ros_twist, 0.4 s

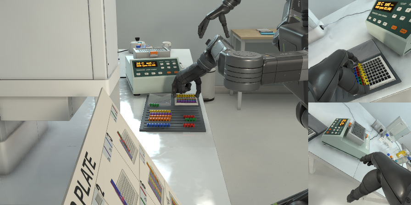R 344 -343 1059, 0 0 -100, 100 0 0, 96, tips 15 -12 123, 21 106 124, 4 106 125, -13 107 122, -28 104 102. L 481 4 889, 2 -26 -96, -100 -4 -1, 46, tips 15 -5 124, 14 -88 125, 6 -44 69, -10 -41 61, -21 -40 56. Base. Camera 538 1297 1280, 5 -95 -31, -100 -4 -1

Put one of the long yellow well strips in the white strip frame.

right_twist: {linear: {x: 0.000, y: 0.000, z: 0.000}, angular: {x: 0.00, y: 0.00, z: 0.00}}
right_gripper: {position: 0.096}
right_thumb: {thumb_x: 0.000, thumb_y: 0.000, thumb_z: 0.000}
right_index: {index_x: 0.000, index_y: 0.000, index_z: 0.000}
right_middle: {middle_x: 0.000, middle_y: 0.000, middle_z: 0.000}
right_ring: {ring_x: 0.000, ring_y: 0.000, ring_z: 0.000}
right_little: {little_x: 0.000, little_y: 0.000, little_z: 0.000}
left_twist: {linear: {x: 0.000, y: -0.009, z: 0.001}, angular: {x: 0.61, y: 0.00, z: -0.04}}
left_gripper: {position: 0.031}
left_thumb: {thumb_x: 0.000, thumb_y: 0.000, thumb_z: 0.000}
left_index: {index_x: 0.000, index_y: 0.000, index_z: 0.000}
left_middle: {middle_x: 0.000, middle_y: 0.000, middle_z: 0.000}
left_ring: {ring_x: 0.000, ring_y: 0.000, ring_z: 0.000}
left_little: {little_x: 0.000, little_y: 0.000, little_z: 0.000}
cmd_vel: {linear: {x: 0.000, y: 0.000}, angular: {z: 0.000}}
